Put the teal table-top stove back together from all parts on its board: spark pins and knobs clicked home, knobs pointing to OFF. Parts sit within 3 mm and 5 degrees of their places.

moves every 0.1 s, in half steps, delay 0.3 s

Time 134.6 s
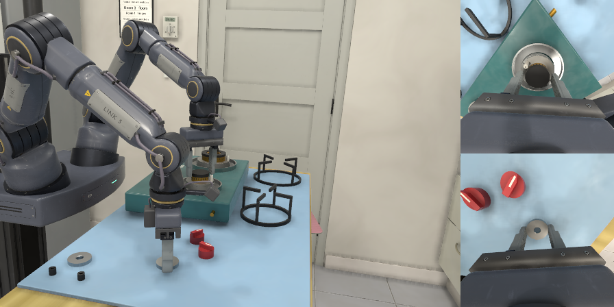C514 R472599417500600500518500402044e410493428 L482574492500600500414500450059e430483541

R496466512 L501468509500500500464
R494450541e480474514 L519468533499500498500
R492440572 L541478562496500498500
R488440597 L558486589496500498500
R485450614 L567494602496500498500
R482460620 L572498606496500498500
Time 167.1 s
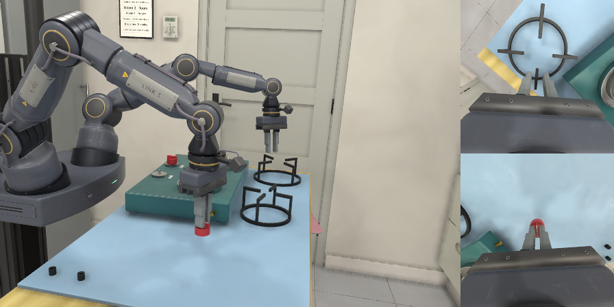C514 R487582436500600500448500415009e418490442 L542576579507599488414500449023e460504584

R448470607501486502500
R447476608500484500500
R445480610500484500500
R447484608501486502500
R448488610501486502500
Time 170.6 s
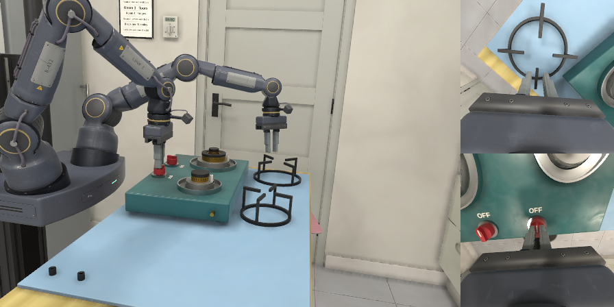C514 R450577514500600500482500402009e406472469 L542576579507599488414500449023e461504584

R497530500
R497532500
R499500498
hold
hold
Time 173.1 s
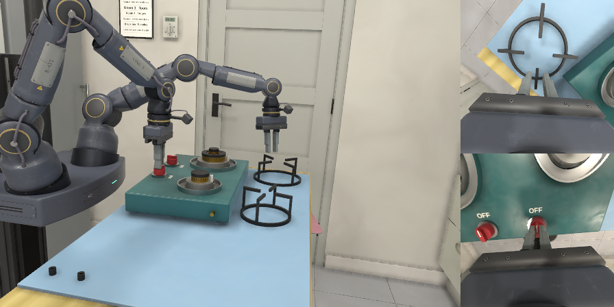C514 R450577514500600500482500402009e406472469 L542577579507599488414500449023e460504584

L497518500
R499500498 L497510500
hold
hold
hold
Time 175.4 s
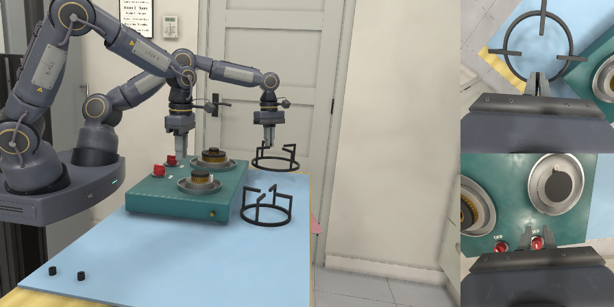C514 R467568508502600499475500403023e410474467 L540571578507599488414500449006e456498584

R617512454497512492500 L412450469498496501500
R614518456497512492500 L407462465
R596524462497510492500 L404474465500496500500
R574530470498508494500 L401486464
R546530482499506496500 L403502466497496500500
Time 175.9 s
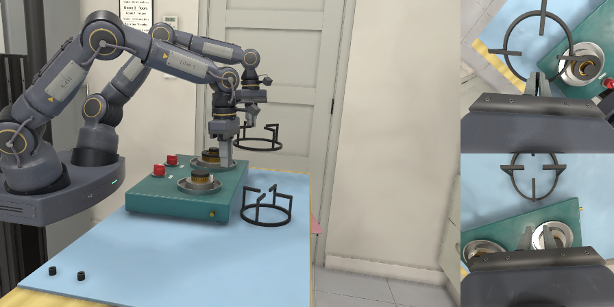C514 R504568495509600496463500407023e427488471 L519552571507599488416500446006e437478585

R521526492 L406516468
R506514498 L417532473498498501500
R499502498499500498500 L438542478
L458548486500498500500
L477544492
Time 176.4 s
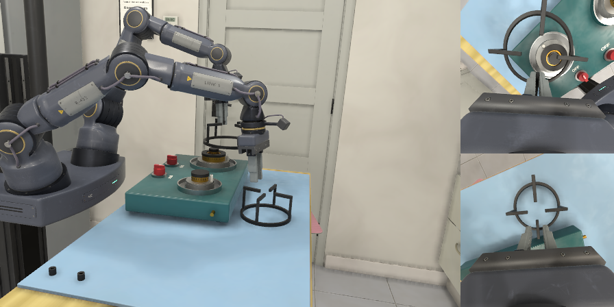C514 R521576488512599494456500410023e439503474 L493551562508599489417500443006e416468590

L488534496
L494520499
L497506500
hold
hold
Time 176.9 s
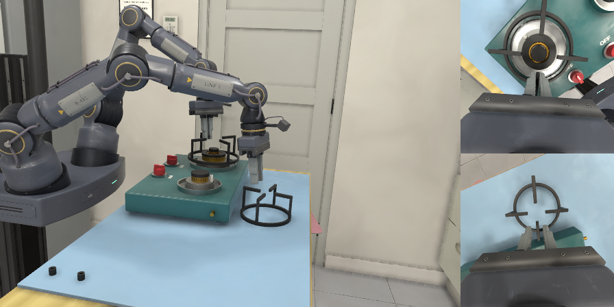C514 R522576488512599494456500410023e439503474 L483563558508599489418500442006e415467591

hold
L499498498
L499502498
L498506497
L496508498
L497508500e506500488
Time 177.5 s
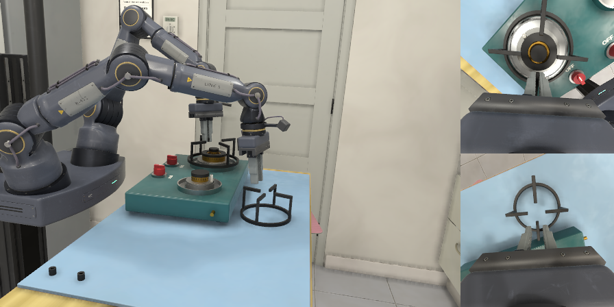C514 R522576488512599494456500410023e439503474 L483565558508599489418500442006e415467590

L498508501e506502488
L499506498e508502494
L497506500e509502499
Le506502498
hold
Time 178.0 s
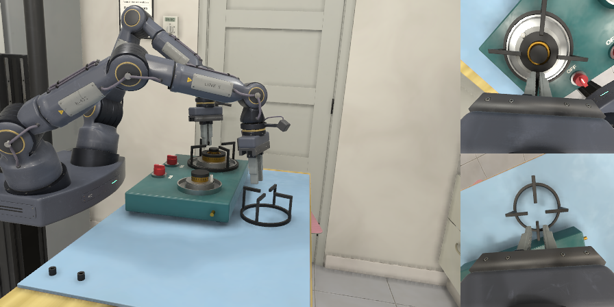C514 R522576488512599494456500410023e439503474 L483569558508599489418500442006e417467588

hold
R497516500 L499500498500500500510
R497530500 L499500498500500500508
R499534498
R499528498
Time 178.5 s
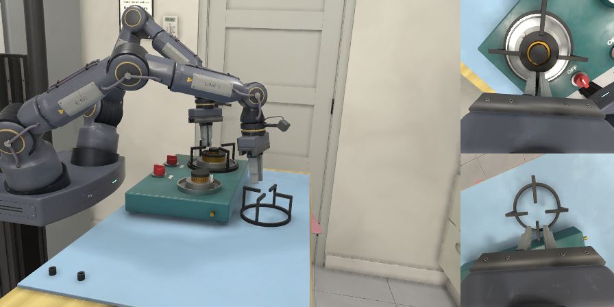C514 R522576488512599494456500410023e439503474 L483569558508599489418500442006e417467588

R497518500
R497510500
R497504500
hold
hold
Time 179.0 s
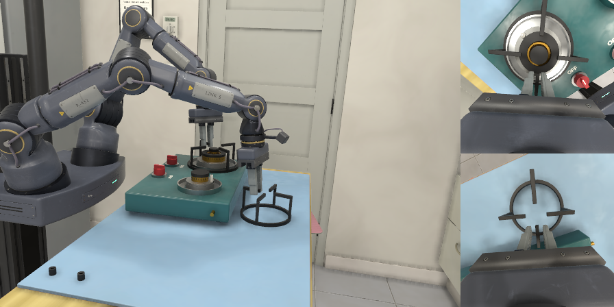C514 R522584488512599494456500410023e441505474 L483570558508599489418500442014e417467588

R497498500500500500477 L497498500
hold
hold
hold
hold
hold
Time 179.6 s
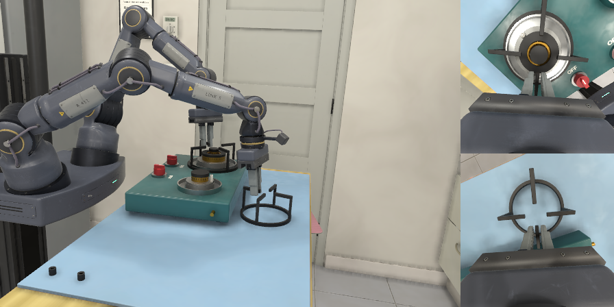C514 R522585488512599494456500410008e441505474 L483570558508599489418500442014e417467588

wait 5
L498500501
hold
hold
hold
R497488500 L497482500500500500540
R497476500 L496464501500498500540
R497458500 L485444513503496500540
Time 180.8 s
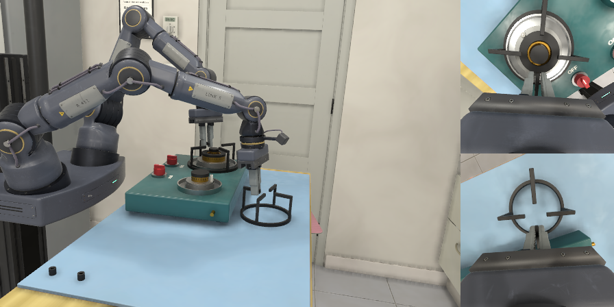C514 R522585488512599494456500410007e441505474 L483570558508599489418500442014e417467588

R493442500499496498500e487482492 L470430531505490504540
R483422500500488497500 L453428551507484507540
R470410499500482497500 L440434567511478509540
R454414501499472498500 L441450566511478509531
R444420500500462500500 L447464557509482509500
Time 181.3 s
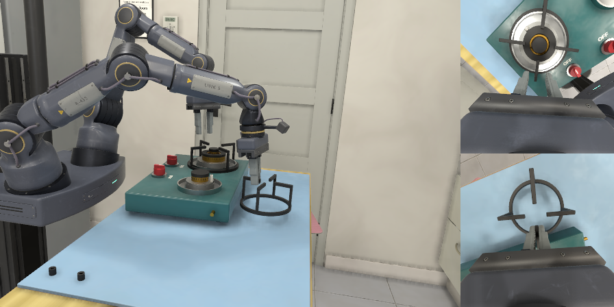C514 R521575488512599494459500409007e439503473 L479556563507599491422500438041e410466593

R433436498500456500500 L462482539505486507500
R427450497500452500500 L477494523503492505500
R424466500500450500500 L488500511504496502500
R421478499500450500500
R420492498498450501500 L497500500500500500500
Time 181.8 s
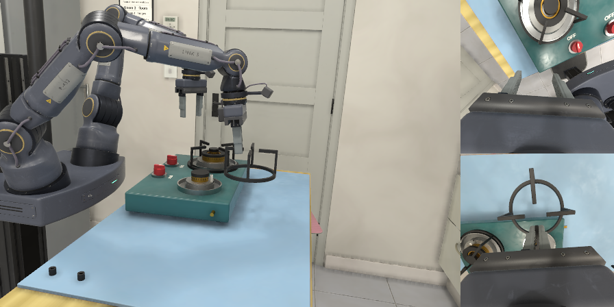C514 R506555488514599499491500400007e426487466 L466547578501600499433500426071e395466604

R421504499500448500500
R427520500500452500500
R436532499500458500500
R451540500500468500500
R468542500500480500500
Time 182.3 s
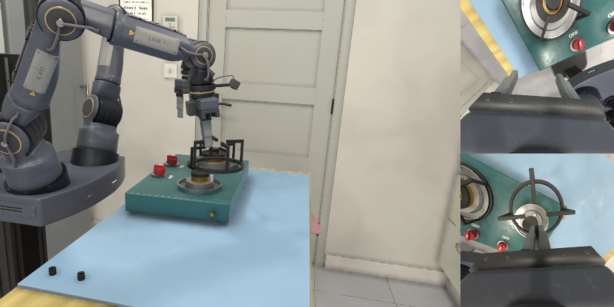C514 R485553488512599505539500408007e409476455 L466547579500600500434500425080e395466604

R483534500500490500500 L497498500
R493520500
R494508499
R497500500
hold
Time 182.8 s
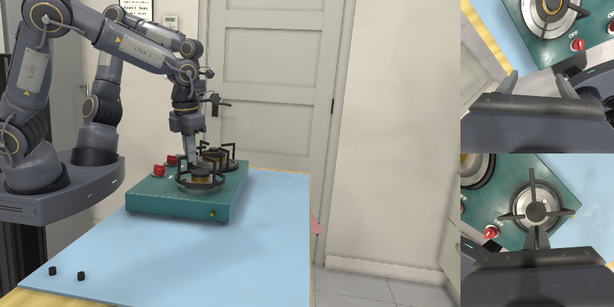C514 R476564488511599507558500419007e405475451 L466547578500600500434500425080e395466604

hold
R497498500
R499502498
R499506498
R500508500
R498508501
R498506501
